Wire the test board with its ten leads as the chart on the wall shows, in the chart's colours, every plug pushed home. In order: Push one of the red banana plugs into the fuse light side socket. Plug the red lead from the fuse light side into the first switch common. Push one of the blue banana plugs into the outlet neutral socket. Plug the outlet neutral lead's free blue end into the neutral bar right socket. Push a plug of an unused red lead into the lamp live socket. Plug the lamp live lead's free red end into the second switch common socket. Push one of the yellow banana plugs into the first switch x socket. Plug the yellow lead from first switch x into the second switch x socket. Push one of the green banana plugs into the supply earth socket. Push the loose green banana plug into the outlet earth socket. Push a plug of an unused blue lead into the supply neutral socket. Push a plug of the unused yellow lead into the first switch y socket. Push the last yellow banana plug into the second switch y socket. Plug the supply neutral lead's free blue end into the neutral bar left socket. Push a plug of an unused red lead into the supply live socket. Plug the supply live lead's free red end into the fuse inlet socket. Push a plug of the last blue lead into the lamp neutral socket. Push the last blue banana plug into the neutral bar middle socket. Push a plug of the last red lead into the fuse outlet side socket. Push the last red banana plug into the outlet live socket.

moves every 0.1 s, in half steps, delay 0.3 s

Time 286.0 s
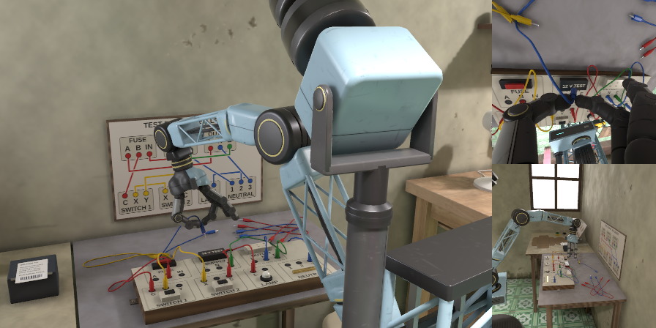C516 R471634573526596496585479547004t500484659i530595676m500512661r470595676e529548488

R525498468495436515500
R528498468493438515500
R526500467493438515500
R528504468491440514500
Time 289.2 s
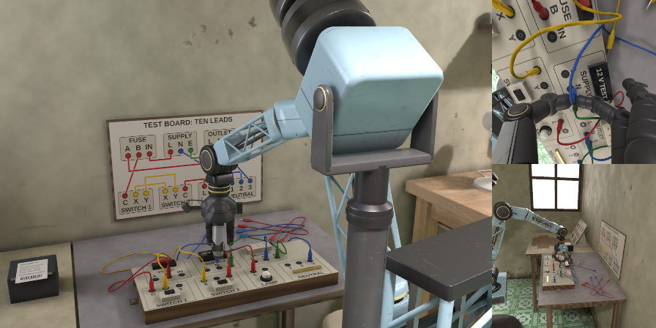C516 R483651557498600498499502600004t500484659i530595676m500512661r470595676e549538474

R499500479
R498500480
R497494489
R500490500
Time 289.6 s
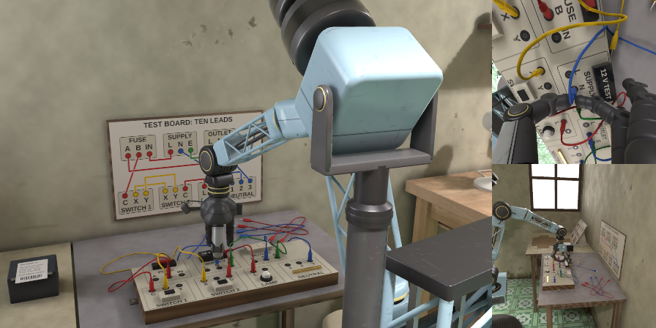C516 R483651554498600498499502600004t500484659i530595676m500512661r470595676e550538472

R504490510
R508494514
R508498514499500499500
R510498513
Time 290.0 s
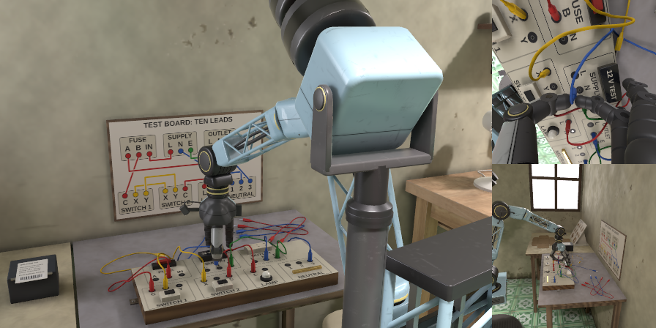C516 R483651552499600498499502600004t500484659i530595676m500512661r470595676e550537471

R505500509
hold
hold
R500504500499500501500
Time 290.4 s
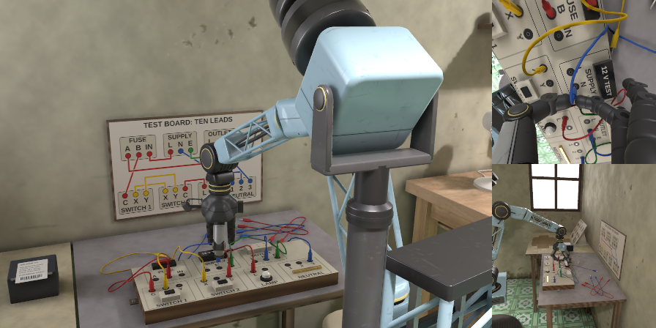C516 R484650555499600497499503600004t500484659i530595676m500512661r470595676e550538472

R501506501
R500508503500500503500
R500508500
R500510500
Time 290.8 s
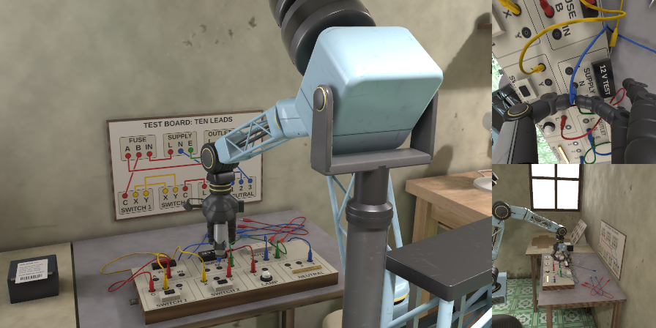C516 R484650555499600497499503600004t500484659i530595676m500512661r470595676e550538473

R500510500
R500510500
hold
R500506500
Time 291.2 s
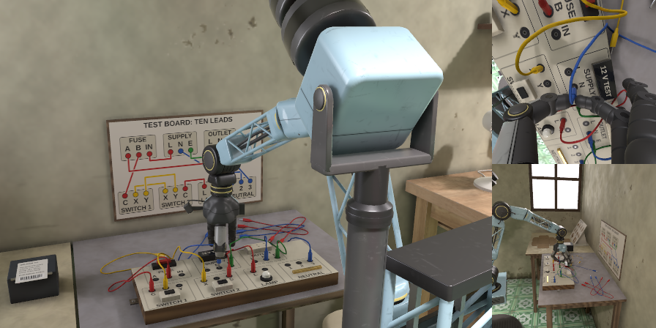C516 R484652556498600497499503600004t500484659i530595676m500512661r470595676e550538473

hold
hold
hold
R500506500
